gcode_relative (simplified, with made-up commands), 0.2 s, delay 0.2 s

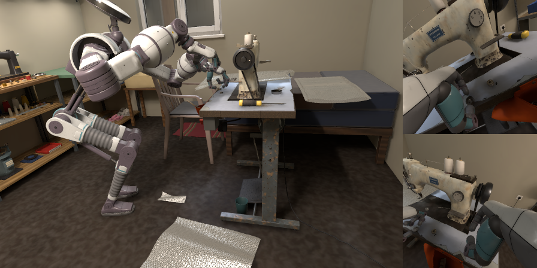R 665 -297 911, 9 33 -94, 96 -28 0, 4, tips 24 41 133, 27 76 135, 9 54 93. L 752 -62 768, 11 -10 -99, -94 31 -14, 17, tips 24 -32 134, 25 -84 135, 9 -54 93. Base. Camera 522 -1602 1132, 6 92 -39, 99 -10 -8

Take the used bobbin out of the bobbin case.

T1 G91 G1 X0.0 Y0.0 Z0.0 A0.0 B0.0 C0.0 S3.7
T2 G91 G1 X0.3 Y0.1 Z-2.7 A0.8 B0.0 C-2.5 S17.0
